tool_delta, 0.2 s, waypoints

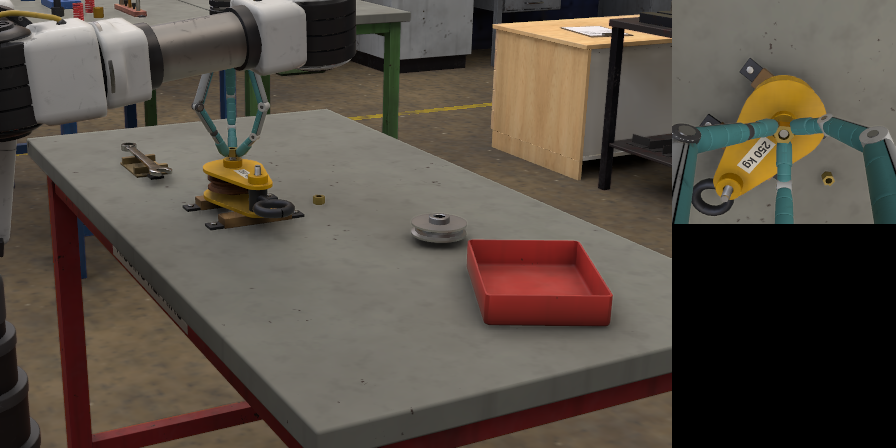R -157 422 1653, 0 100 0, 80 0 60, 12, tips 0 -13 198, 11 6 199, -10 6 199. Base. Camera 516, 0 31 95, 100 -1 0

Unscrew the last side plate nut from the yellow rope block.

R501499499500500432488t500509498i488492495m513493495 B500500500
